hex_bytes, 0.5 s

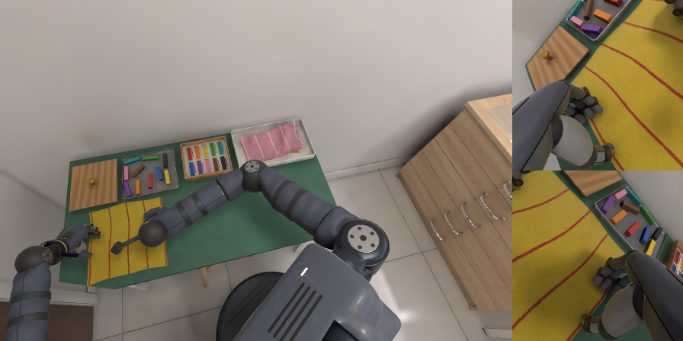R -297 906 252, 5 99 -10, -47 11 87, 45, tips 15 18 124, 21 77 125, 4 79 125, -13 76 122, -28 78 109. L -507 905 198, 0 99 -11, 1 -11 -99, 45, tips 15 -18 125, 21 -78 126, 4 -78 125, -13 -77 122, -28 -79 110. Base. Camera 924, 3 88 47, 100 -3 0

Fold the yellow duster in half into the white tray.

81F79780D8008008008F08008008007FF7FA80D8077DF7FC80080080080080080082287780D8008008009078008008007FE80F80080A80D7FC800800800800800800800800800
